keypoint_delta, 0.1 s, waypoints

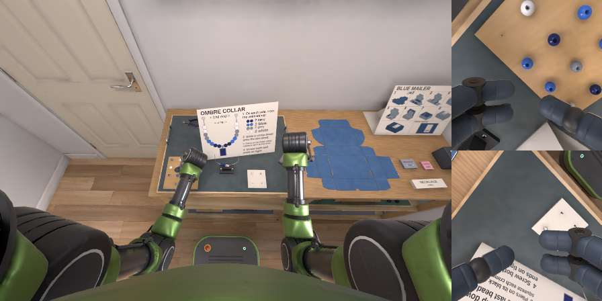R 278 741 378, 0 100 -1, -68 0 -74, 20, tips 0 -19 129, 12 18 131, -12 18 131. L -167 874 390, 0 100 0, -66 0 75, 20, tips 0 19 129, 12 -18 131, -12 -18 131. Base. Camera 1769, 0 87 50, 100 0 0

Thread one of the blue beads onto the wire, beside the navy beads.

R501500500496499496501499503t500500500i500500500m500500500 L492528498503499496498499503t500499500i500500500m500501500 B500500500
